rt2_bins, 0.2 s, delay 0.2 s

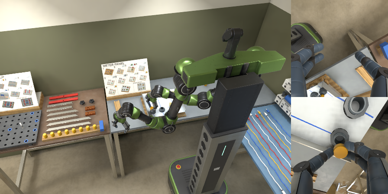R 369 347 119, 0 -1 -100, -88 -47 0, 21, tips 0 -19 144, 12 18 146, -12 20 146. L 152 635 200, 0 0 -100, 67 74 0, 64, tips 0 41 145, 12 -40 146, -12 -40 146. Base. Camera -859 701 1423, 71 -18 -68, -25 -97 -2

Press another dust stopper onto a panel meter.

0 128 127 128 128 128 128 243 128 128 128 128 128 128 128 128 128 128 128 128 128 128 128 126 128 128 128 128 128 128 128 128 128 128 128 128
